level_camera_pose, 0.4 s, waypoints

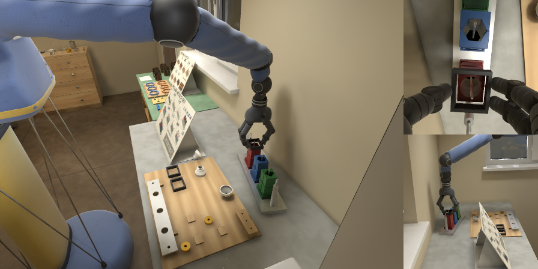R 217 577 820, 0 100 -1, -99 0 -12, 53, tips 0 -38 176, 15 38 178, -15 37 178. Base. Camera 1471, -2 54 84, 100 4 0
R554644455500600499401500488053t500500500i500500500m500500500 B500500500

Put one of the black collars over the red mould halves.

R554647455500600499401500488038t500504499i500496499m500496499
